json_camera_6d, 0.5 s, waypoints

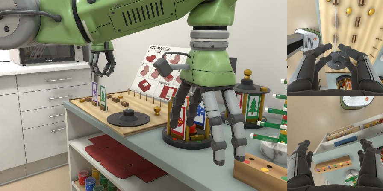R 102 70 440, -1 97 25, -34 -24 91, 126, tips 18 -74 147, 18 74 147, -18 74 147, -18 -74 147. L -176 -97 1083, 0 97 24, 81 -14 57, 15, tips 18 15 146, 18 -15 147, -18 -15 146, -18 15 146. Base. Camera 353, 1 -97 -25
{"right": {"position": [0.102, 0.070, 0.440], "rotation": [-0.941, 0.076, -0.329, -0.338, -0.238, 0.911], "gripper": 0.126, "thumb": [0.018, -0.074, 0.147], "index": [0.018, 0.074, 0.147], "middle": [-0.018, 0.074, 0.147], "ring": [-0.018, -0.074, 0.147]}, "left": {"position": [-0.176, -0.097, 1.083], "rotation": [-0.582, -0.199, 0.789, 0.813, -0.137, 0.566], "gripper": 0.015, "thumb": [0.018, 0.015, 0.146], "index": [0.018, -0.015, 0.147], "middle": [-0.018, -0.015, 0.146], "ring": [-0.018, 0.015, 0.146]}, "base": [0.000, 0.000, 0.000]}

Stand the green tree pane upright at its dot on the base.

{"right": {"position": [0.102, 0.069, 0.440], "rotation": [-0.941, 0.076, -0.329, -0.338, -0.239, 0.910], "gripper": 0.126, "thumb": [0.018, -0.074, 0.147], "index": [0.018, 0.074, 0.147], "middle": [-0.018, 0.074, 0.147], "ring": [-0.018, -0.074, 0.147]}, "left": {"position": [-0.177, -0.037, 1.096], "rotation": [-0.582, -0.205, 0.787, 0.813, -0.141, 0.565], "gripper": 0.014, "thumb": [0.018, 0.014, 0.146], "index": [0.018, -0.015, 0.147], "middle": [-0.018, -0.015, 0.146], "ring": [-0.018, 0.015, 0.146]}, "base": [0.000, 0.000, 0.000]}
